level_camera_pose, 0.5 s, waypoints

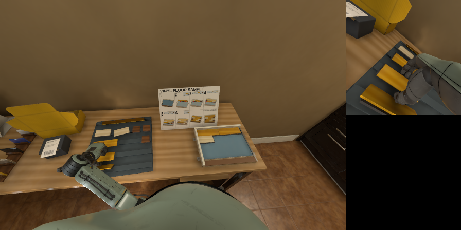R -438 760 328, -1 100 5, -13 -5 99, 62, tips 20 16 149, 30 97 150, 8 97 150, -13 49 80. Base. Head 23 49. Camera 1655, 0 75 66, 100 0 0
R391690332499600505487495599062t500500500i500500500m500500500r500500500 B500500500 E500500

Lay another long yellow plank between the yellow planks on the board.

R391691332499600505487495599038t501512499i500490499m500490499r500500496
